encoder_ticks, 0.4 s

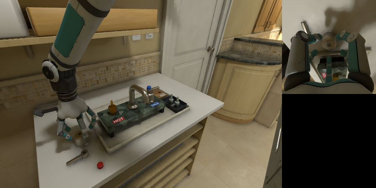R joints -21 65 71 0 44 92, 662 234 70, 0 0 -100, 32 -95 0, 73, tips 0 -44 147, 42 -14 147, 26 36 147, -26 36 147, -42 -14 147. Torso joints 861. Base. Camera 205 346 469, 61 -61 -51, -71 -71 0
1807,2791,2857,2046,2544,3100,73,0,-44,147,42,-14,147,26,36,147,-26,36,147,-42,-14,147,861,0,0,2048

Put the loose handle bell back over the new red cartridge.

1807,2796,2855,2047,2539,3098,73,0,-45,147,42,-14,147,26,36,147,-26,36,147,-42,-14,147,861,0,0,2048
